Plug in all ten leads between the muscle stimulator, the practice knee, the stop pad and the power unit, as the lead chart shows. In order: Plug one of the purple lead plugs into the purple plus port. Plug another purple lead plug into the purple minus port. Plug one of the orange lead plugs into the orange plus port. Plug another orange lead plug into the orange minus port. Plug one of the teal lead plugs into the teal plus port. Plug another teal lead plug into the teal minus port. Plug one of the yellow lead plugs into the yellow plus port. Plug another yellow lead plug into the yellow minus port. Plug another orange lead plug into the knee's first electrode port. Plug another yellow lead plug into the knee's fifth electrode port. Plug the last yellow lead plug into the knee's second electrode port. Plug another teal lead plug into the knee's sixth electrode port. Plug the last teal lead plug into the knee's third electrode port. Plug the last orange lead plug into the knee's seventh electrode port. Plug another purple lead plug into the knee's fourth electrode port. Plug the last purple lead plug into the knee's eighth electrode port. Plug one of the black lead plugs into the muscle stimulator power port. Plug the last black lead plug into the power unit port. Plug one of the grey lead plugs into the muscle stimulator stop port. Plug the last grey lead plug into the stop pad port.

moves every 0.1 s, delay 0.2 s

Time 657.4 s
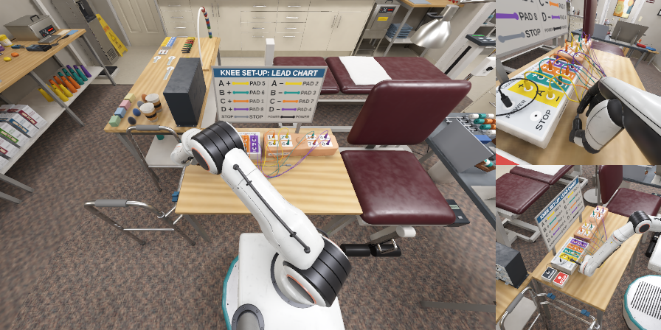C554 R463707402501591540600499500002t524549655i526584656m508562605r486557594l470555585e482578318 E500554

R502515504
R501510499
R501505490
R501501482
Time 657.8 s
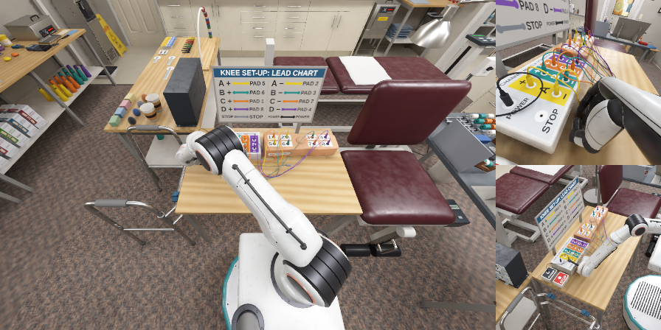C554 R465715407501591541600500499002t524549655i526584656m508562605r486557594l470555585e482585322 E500554

R501501478500500500500
R501501477
R500500478i499500501
R501499482
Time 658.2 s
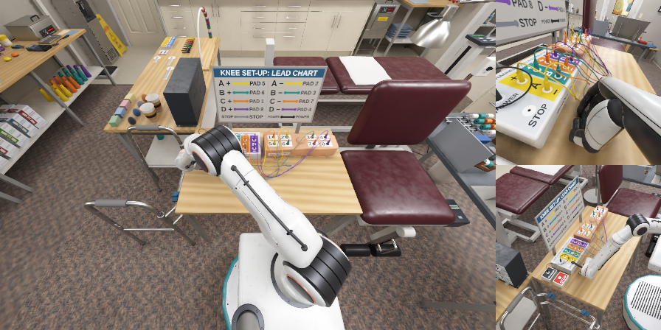C554 R465716401500591542600500499002t525550654i526584656m508562605r486557594l470555585e481583320 E500554

R501489490t499499501
R501479498499499500500
R502479501500492500500
R504486500500486500500i500500499
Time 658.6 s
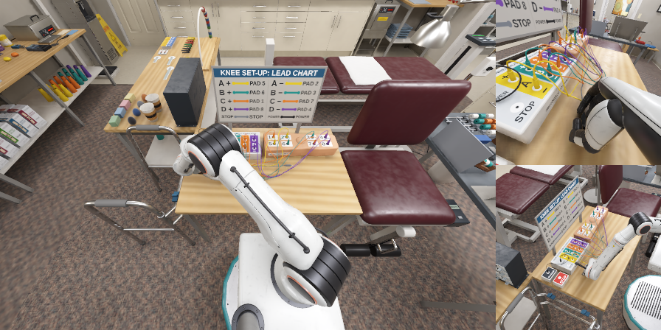C554 R465714394500591542600500499002t524549655i525584657m509561605r486557594l470555585e480579317 E500554

R504490499500483500500
R504491499501482500500t500500499
R505493498501482500500
R505494498501483501500
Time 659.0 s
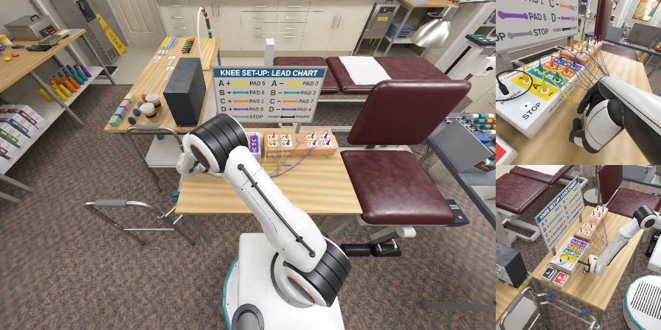C554 R465708395493591540599500517003t524549655i525584657m509561605r486557594l470555585e484570314 E500554

R505494498501483501500
R506494497501482501500i501500500
R506495497501482500500
R507496497501483500500
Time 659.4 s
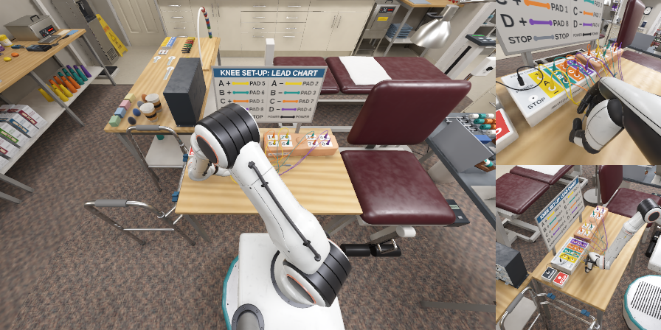C554 R467705394480591537589501546003t524549654i525584656m508561605r486557594l470555585e490562311 E500554

R506496497501484501500
R506497497501485501500i499500500
R506498497501485501500
R506498497501486501500
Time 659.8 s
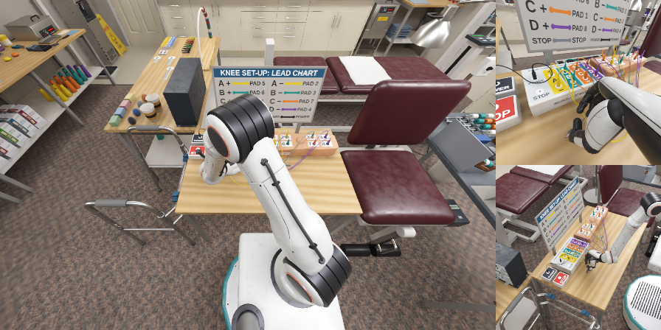C554 R468704393471590531574500568003t524549654i526584657m508562605r486557594l470555585e496556310 E500554

R506498497500486501500
R506498498500486501500
R505499498501487501500
R505499497501487501500
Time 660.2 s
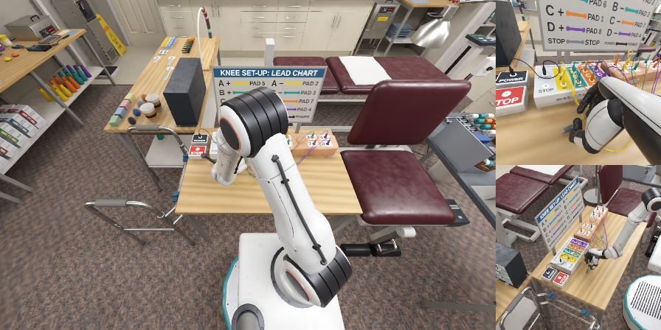C554 R470704392465590525559501580003t524549654i526585657m508562605r486557594l470555585e502553311 E500554

R505499498501487501500
R505499498501487501500
R505499498501487501500
R505500498500487501500
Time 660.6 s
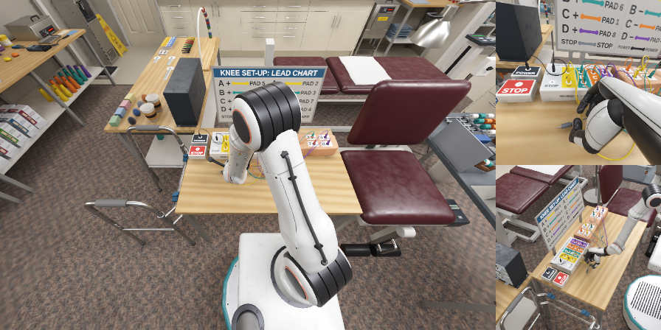C554 R471704390459590517539500592003t524549654i526585657m508562605r486557594l470555585e507552313 E500554

R505500499500487501500
R505500499501486501500
R505501499501487501500
R504502498500488501500
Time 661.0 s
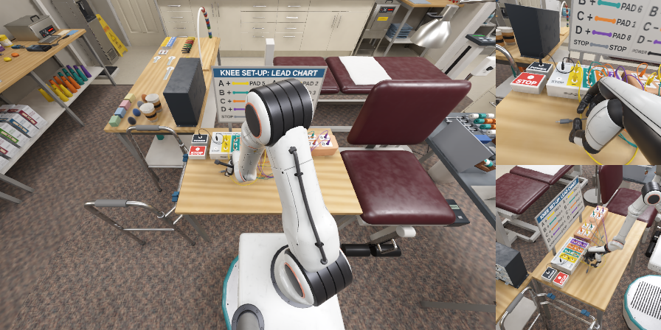C554 R472704389457590510523500597003t524549654i526585657m508562605r486557594l470555585e512552316 E500554

R504503499500490501500
R504504499500493501500
hold
R501499499
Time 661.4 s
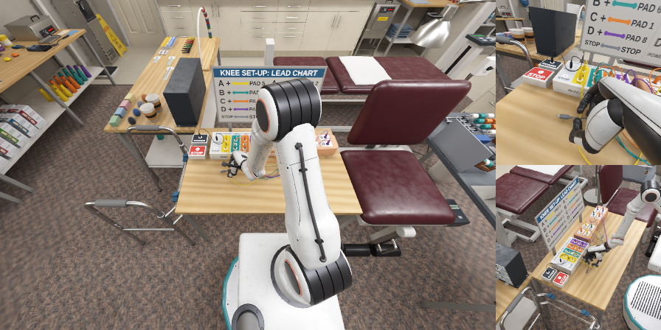C554 R474706388455589502503500600003t524549654i526585657m508562605r486557594l470555585e517553320 E500554

hold
hold
hold
R494505502500498500500
R486510505500495500500
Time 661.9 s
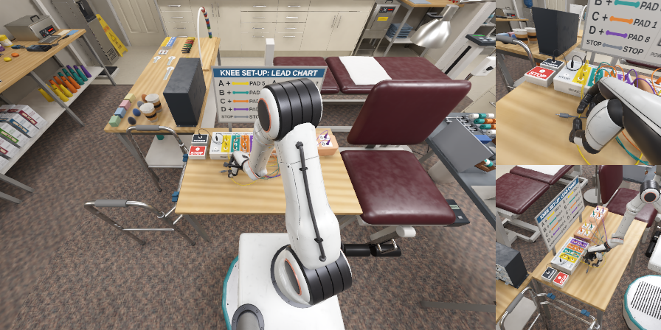C554 R474706388455589501501500600003t524549654i526585657m508562605r486557594l470555585e518554321 E500554

R482511506500491500500
R483510506501488500500
R488510505501490500500
R493510503500493500500
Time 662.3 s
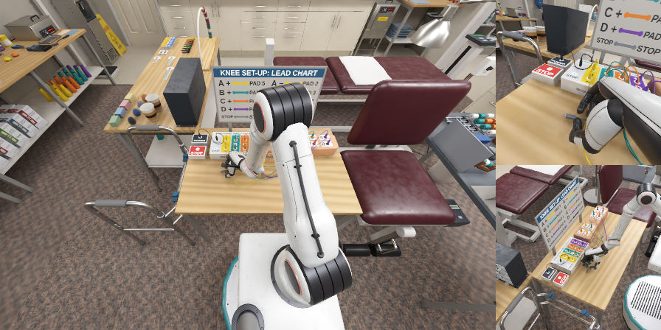C554 R468711390455589496491500600003t524549654i526585657m508562605r486557594l470555585e516558324 E500554

R497510501500496501500
R500509500
R501505499i500499500
hold
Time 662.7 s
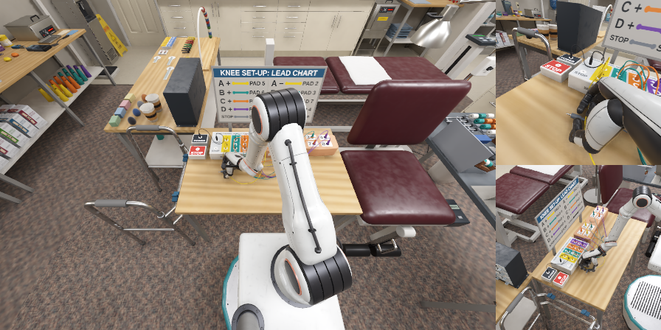C554 R465716391456589492482500598002t525549654i526584656m508562605r486557594l470555585e516564329 E500554

Rt500502500i500498499m500500499r500500499l500500499
Rt500504499i500496498m501500496r500500496l500500496
Rt500505499m501500495l501500496
Rt499503500m500500495r500500496l501501496
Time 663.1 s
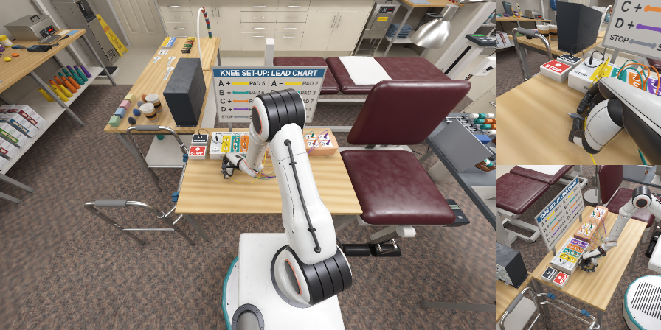C554 R465716391455589492482500598001t525549653i526583656m509561604r486557593l470555584e515564330 E500554

Rt499501501i500499501m500500495r500500496l501501496
Rm500500496r500501496
Ri500499500m500500496r500501496l500501497
Rt499502500i500498500m500500496r500501496l500501497
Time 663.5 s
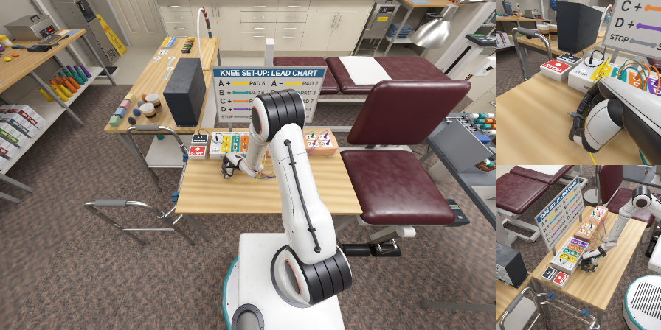C554 R465716391455589492482500598000t526552653i526581655m509562598r486557588l470556580e515565330 E500554

Rm500501496l500501497
R500501499t499504499i501497499r499502498l500501498
R500496499501500500500t500510497i502491496m500501500
R500488498t501517493i503485492m500501500
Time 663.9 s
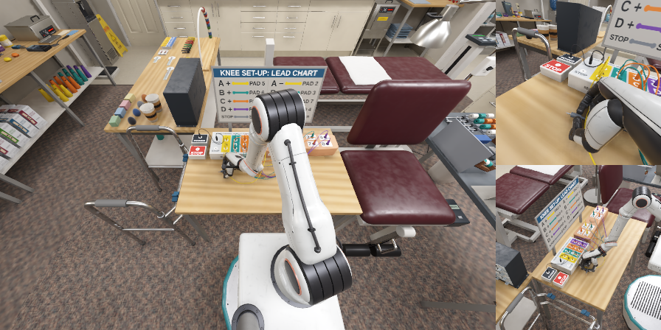C554 R465716391455589492482500598000t526552653i526580656m509562593r486558583l470558575e515564330 E500554

R495479497502499501500m500501499r500501498l500501499
R488475494503497501500t501514494i502487494m500501497r500501497l500501498
R474478488503494501500t501510496i502491496m500501496r500501497l500501497
R461483483503491501500t500509496i501491496r500502498
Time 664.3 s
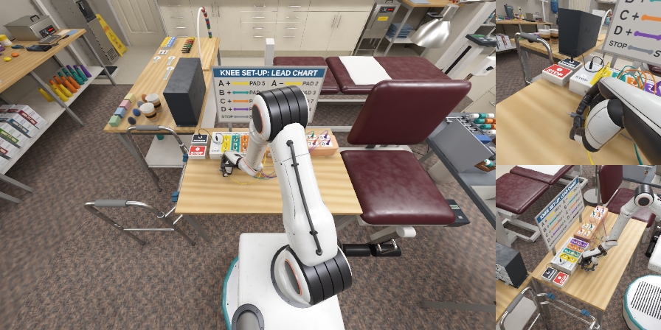C554 R463710390455589494481497598000t525554654i526580656m509563592r486560582l469559574e516561327 E500554

R454488480504490501500t501511495i502489495m500500499
R453490480505489501500t501513493i502488493
R454488479507488500500t502515492i503486492
R457484478510487499500t502514493
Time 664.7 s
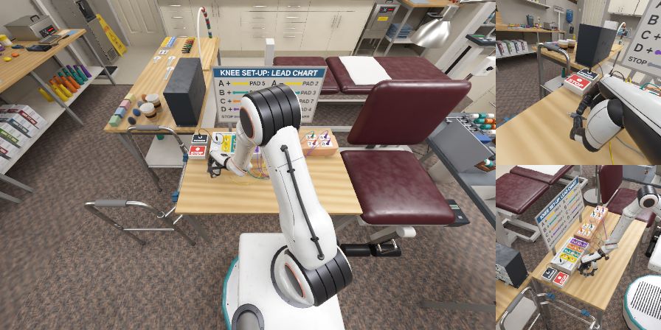C554 R448704384455589493470492595000t525554654i526580656m509564588r486561579l469560572e510557321 E500554

R464478479512488498500t501512494i501489494
R471474479514489498500t501513493i501488493
R478469481515490498500t501509496i501492496m500500499r500500499
R482465481515491498500t501510495i502491495
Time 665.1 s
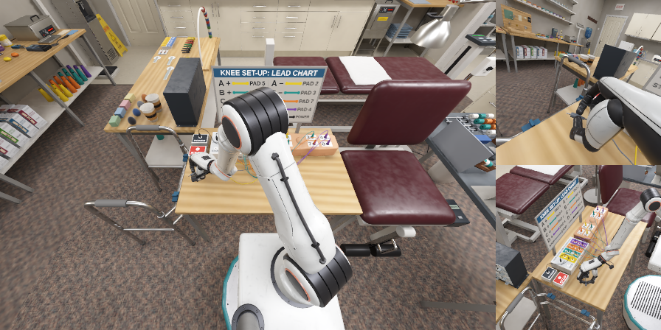C554 R428696375459591500451478584000t525554654i526579656m509564589r486562579l469560572e502555313 E500554

R487462482515493498500t501512494i502489494m500501500
R492460482516494498500t502514493i503487493m500500501
R496459483516494498500t502516492i503485492r499500500
R498457484516495497500t502518490i503483490
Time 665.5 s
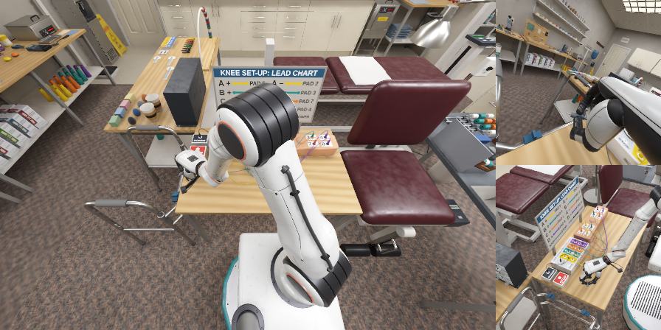C554 R421681368462591517440462570000t525554654i526579656m509564588r486561579l469559571e503546302 E500554

R500457485516496497500t502519490l501500501
R502456485517496497500t502520489i501481489
R503457486517497497500t504520489
R503456488517498497500
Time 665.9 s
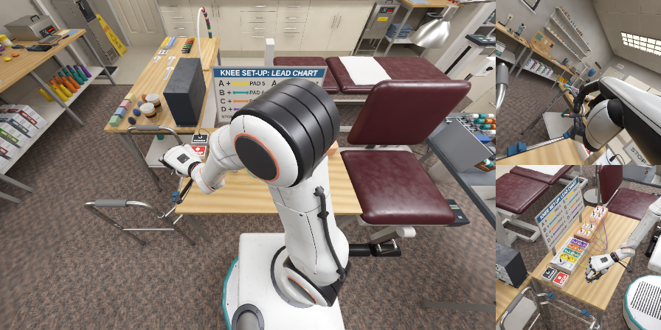C554 R420664363464586535434450556000t524554655i536578656m509564589r485561579l468559572e510538288 E500554

R505458490516499497500
R506460491515500497500
R506468494511500497500
R505479498508500498500t508520489
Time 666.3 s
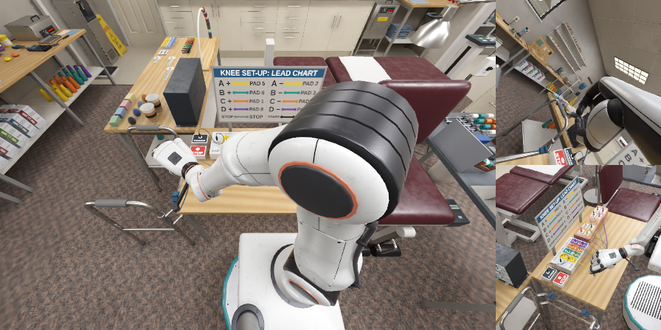C554 R422642358467575557430440538000t521555654i526579657m509564589r485561579l469560572e520532276 E500554

R504490500
R502497500t508518491i503484490
Rt507514493i502487493m500500499
Rt507509495i501491495r500501498l500501499
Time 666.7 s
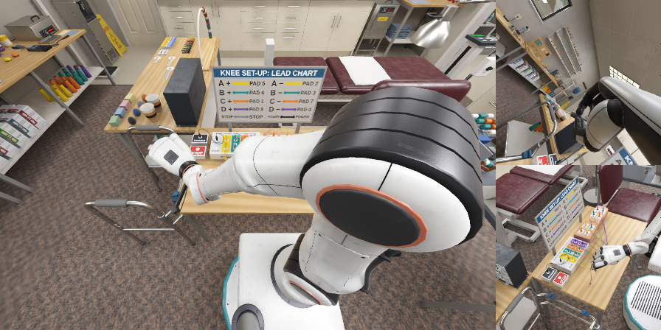C554 R423634358468570564428438532000t521555654i526579657m509564589r485561579l469560572e526530271 E500554

Ri500492495r500501499l500500499
Rr500500499
Rt504510495m500500501l501499501
R501500500
